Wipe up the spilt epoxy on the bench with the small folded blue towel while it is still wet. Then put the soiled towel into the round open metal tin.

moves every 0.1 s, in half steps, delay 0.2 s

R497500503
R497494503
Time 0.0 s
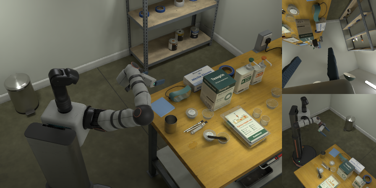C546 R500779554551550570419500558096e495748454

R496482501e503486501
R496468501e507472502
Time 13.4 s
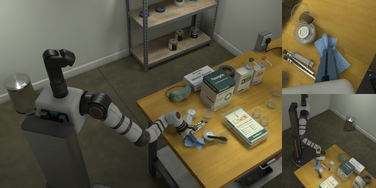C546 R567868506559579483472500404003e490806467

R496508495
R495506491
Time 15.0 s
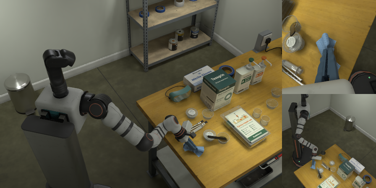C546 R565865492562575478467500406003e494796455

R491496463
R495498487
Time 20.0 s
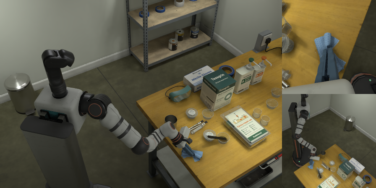C546 R562871487563573475464499407003e490800453

R506504528502494506500
R507504530502496506500
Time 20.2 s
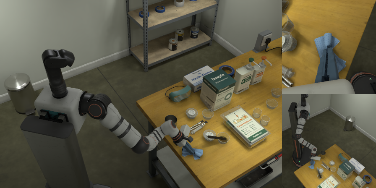C546 R563871490563574476465500406003e490801455

R505504532504496505500
R505504530503496503500
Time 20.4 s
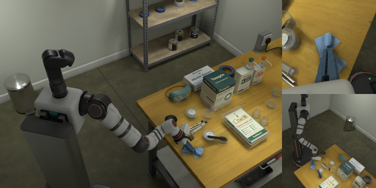C546 R563871493562575478467499406003e490802457

R507504530501496504500
R507504530501496504500
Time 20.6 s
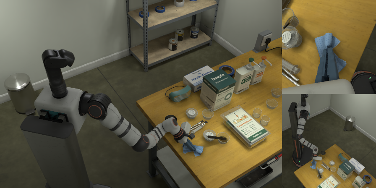C546 R564871496561576479469500405003e490804459

R507504530
R506504528501496504500
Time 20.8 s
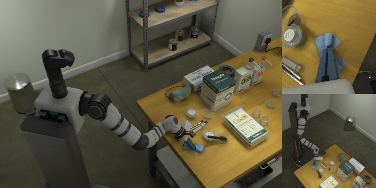C546 R565871498561577480470499405003e489805462

R505504526
R502504518
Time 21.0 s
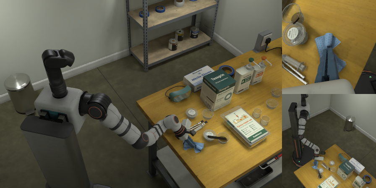C546 R565871501560577481471499404003e489806464

hold
R499504504
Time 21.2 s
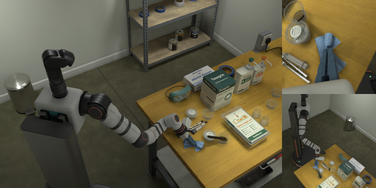C546 R566871503560578482472499404003e489807467

R499504503503500501500
hold
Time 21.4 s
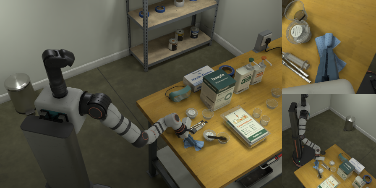C546 R566871504560578482472499404003e488807468

hold
R507482506502502499500
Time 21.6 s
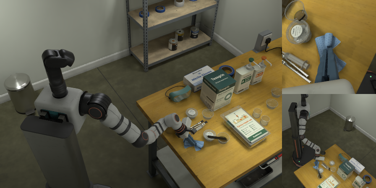C546 R566871504560578482472500404003e488807468

R510458509503504497500
R501430515499506492500
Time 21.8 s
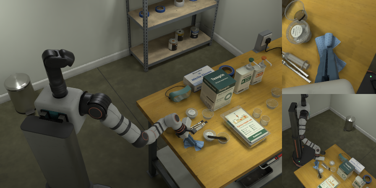C546 R566870504560578482472500404003e489807467

R485412523498508488500
R469408526498508484500
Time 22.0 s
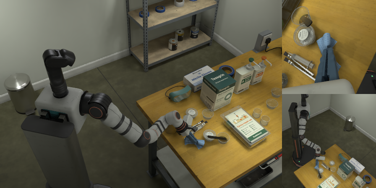C546 R567865505561577482470501405003e491805466

R458412530499506481500
R447422534499498479500
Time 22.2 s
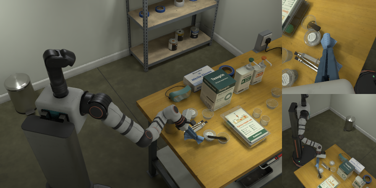C546 R565855508565574480468503405003e493802464

R438436535499492481500
R430458536497486497500
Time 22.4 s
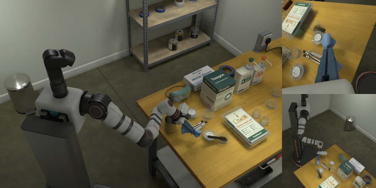C546 R560846512570569480468505406003e494799462

R422476537494480513500
R417486545494474517500
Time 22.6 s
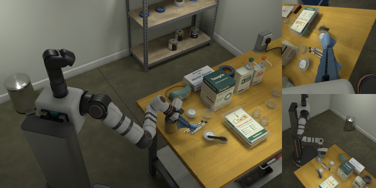C546 R553840516574565483472507404003e493800461

R414488551493472515500
R419488551495474515500
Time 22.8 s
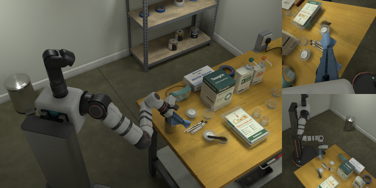C546 R544837520572569488481503402003e492802461

R428490548499478515500
R441496537501484515500
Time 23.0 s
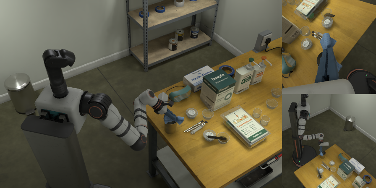C546 R535836525569572494491500400003e487808463

R456500525503490514500
R476500511
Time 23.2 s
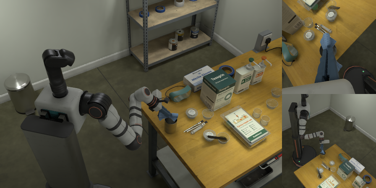C546 R528835530565576499499500400003e481813467

R491500503
hold
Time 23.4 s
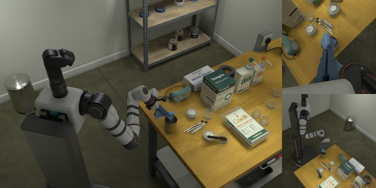C546 R524835532562579502502501400003e477816470

hold
hold
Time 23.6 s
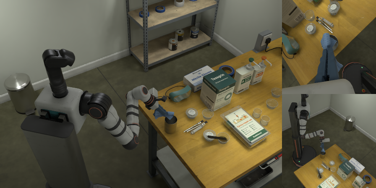C546 R524835532561579502502501400003e477816470

hold
hold
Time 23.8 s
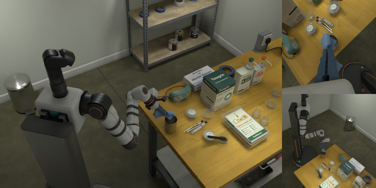C546 R524835532561579502502501400003e476816470

hold
R502498499
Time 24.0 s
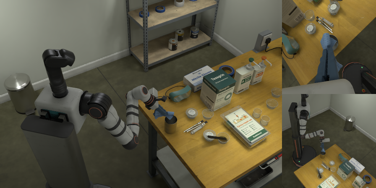C546 R524835532561579502502501400003e476816470

R517494494499504496500
R537492484497512492500
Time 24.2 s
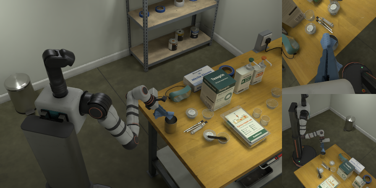C546 R524835532561579502502501400003e476816470

R562498471499520492500
R580510462500528494500
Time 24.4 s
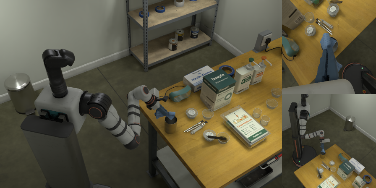C546 R527835531563578499499500400003e478815470

R587522458502532499500
R586530456506534504500
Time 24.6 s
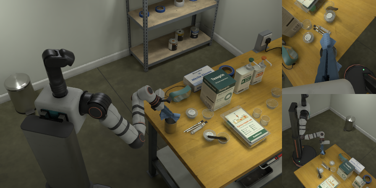C546 R535835528565576493490500400003e485811468

R580536458508534505500
R574544462508530505500
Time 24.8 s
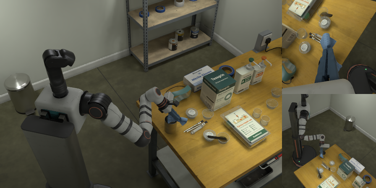C546 R545838523563577486477500403003e491804466

R561560469506510511500
R548572474504488516500
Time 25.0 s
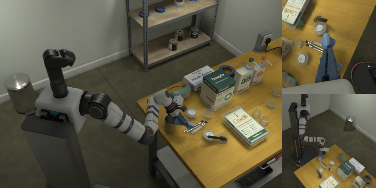C546 R554843518558579480465502407003e495799466

R538566475502480510500
R530552478499480504500
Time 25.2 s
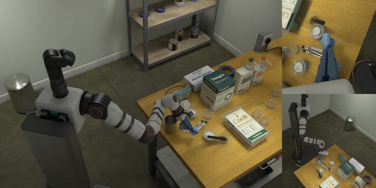C546 R561850515554582480463502407003e496799468

R519540487499484503500
R507532495498490501500
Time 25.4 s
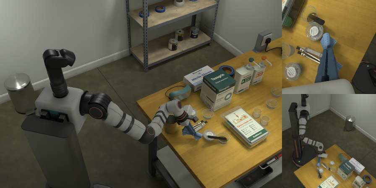C546 R565857512552584484470501405003e496799467

R498532501
R496534501
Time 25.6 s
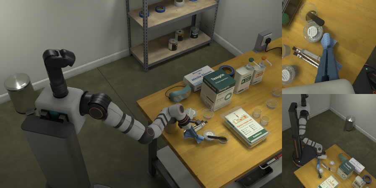C546 R567861511552584486475500403003e495800468

R498530501
R498526501
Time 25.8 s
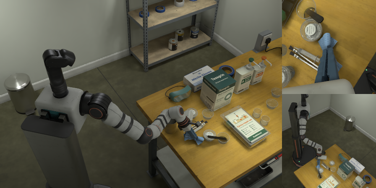C546 R567864511552584486476499403003e493803469

R496522499
R496518499
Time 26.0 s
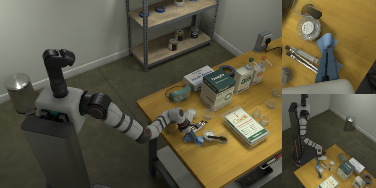C546 R567868511552584486476499403003e492805472

R497510497
R495506493
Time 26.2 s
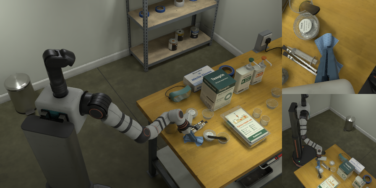C546 R567870511552584486476499403003e490806473

R496506482
R495506476
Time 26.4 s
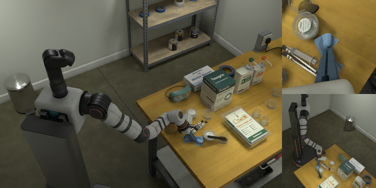C546 R567871511553584487476500403003e490807474

R496506484
R495506498
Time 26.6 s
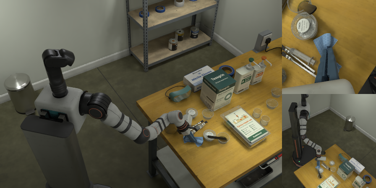C546 R567871509553584487477500403003e490806472

R497506510
R499506515
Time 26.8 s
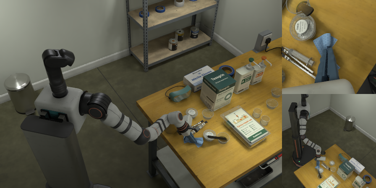C546 R567871508553584487477500403003e491806470

hold
R498506501
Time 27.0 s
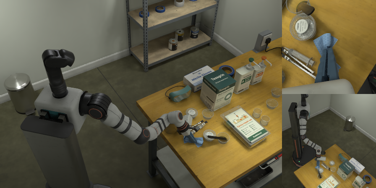C546 R567871509553584486476499403003e490806472

R495504487502498499500
R494504477501500497500
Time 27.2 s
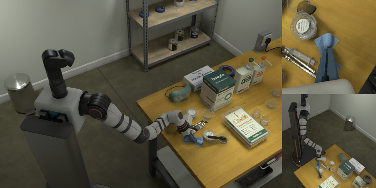C546 R567871510553584486476499403003e490807473

R493504470499502496500
R493504469497500497500
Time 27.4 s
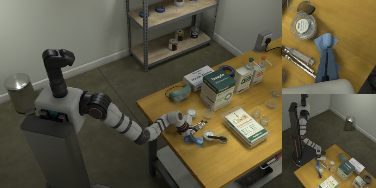C546 R567871508554583488477500403003e490806471

R493504469497500497500
R492504473
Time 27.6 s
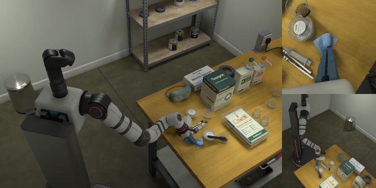C546 R566871506556582487477501403003e490805467

R494504483
R497504491498502501500
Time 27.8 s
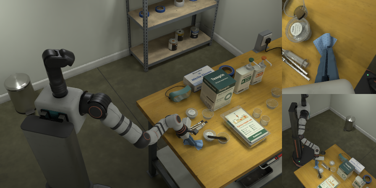C546 R566871503557581487477500403003e491804464

hold
hold
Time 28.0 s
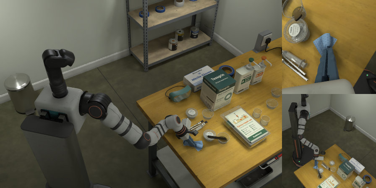C546 R565871502557581487477500403003e491803462

R501484491499504498500
R502460489498506494500
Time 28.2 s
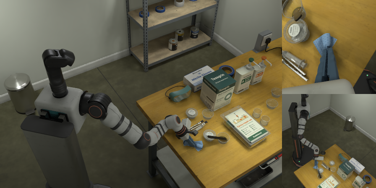C546 R565871502557581486477500403003e491803462

R492432501494506489500
R478414515490506484500
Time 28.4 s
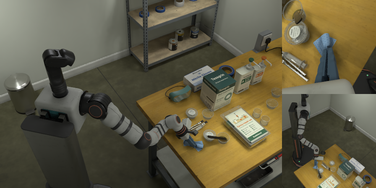C546 R566868501558580485475500403003e492802461

R460410523488504479500
R447416524487502477500
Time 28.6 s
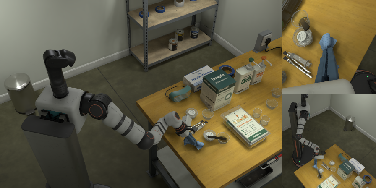C546 R565860501561577482474499404003e495797458

R438424523487498477500
R433434527487492481500
